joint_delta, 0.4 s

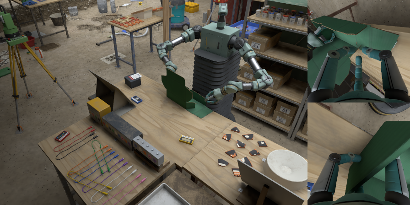R joints 74 27 -92 91 105 -98 9, 508 -119 802, 0 0 -100, 7 100 0, 28, tips 0 -1 133, 31 20 148, -22 17 146. L joints 30 58 -35 107 112 -71 -23, 479 231 871, 26 -67 -69, -25 65 -72, 20, tips 0 18 146, 15 -9 146, -16 -9 147. Torso joints 362. Base. Camera 1852 1063 2030, -55 -58 -60, -70 71 -4

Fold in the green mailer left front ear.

R501514484565489498555485t500510492i498487495m504487497 L513497496475550462447501t500500500i500500500m500500500 B500500500
